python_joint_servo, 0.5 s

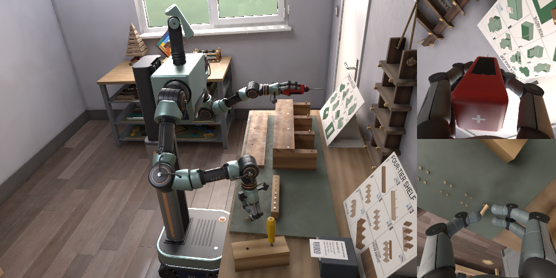R joints -5 52 109 52 -97 69, 397 -432 842, 0 0 -100, 60 -80 0, 15, tips 0 -17 130, 12 16 131, -12 16 131. L joints -5 14 128 0 -32 -26, 590 269 1087, 100 -2 1, 2 65 -76, 35, tips 0 25 144, 12 -28 147, -12 -27 147. Torso joints 707. Base. Camera 513 -1400 1784, -22 83 -51, 98 20 -10
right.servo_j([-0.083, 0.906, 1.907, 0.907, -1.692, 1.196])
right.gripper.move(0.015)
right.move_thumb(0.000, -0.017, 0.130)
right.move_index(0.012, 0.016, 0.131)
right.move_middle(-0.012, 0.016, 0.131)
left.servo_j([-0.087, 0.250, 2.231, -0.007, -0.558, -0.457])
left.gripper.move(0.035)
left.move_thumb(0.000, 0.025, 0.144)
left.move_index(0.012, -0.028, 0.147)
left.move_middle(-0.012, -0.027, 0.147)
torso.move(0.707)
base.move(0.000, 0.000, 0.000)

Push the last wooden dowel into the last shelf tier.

right.servo_j([-0.064, 0.813, 1.854, 0.820, -1.700, 1.144])
left.servo_j([-0.087, 0.250, 2.233, -0.006, -0.561, -0.458])
left.gripper.move(0.020)
left.move_thumb(0.000, -0.010, 0.126)
left.move_index(0.012, 0.001, 0.136)
left.move_middle(-0.012, -0.001, 0.138)
